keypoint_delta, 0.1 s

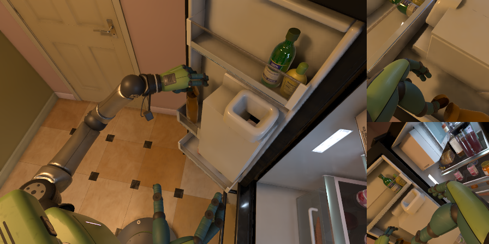R -3 406 83, 16 17 97, 99 -1 -17, 96, tips 15 -12 123, 21 106 124, 4 106 125, -13 107 122, -28 104 102. L 35 551 480, 65 65 40, -74 66 13, 54, tips 15 -12 125, 23 -81 125, 6 -82 125, -10 -40 66, -21 -39 59. Camera 1901, -2 86 52, 100 2 0

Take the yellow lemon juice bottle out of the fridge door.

R500500500 L511494501496502501503496500t500500500i500500500m500500500r500500500l500500500
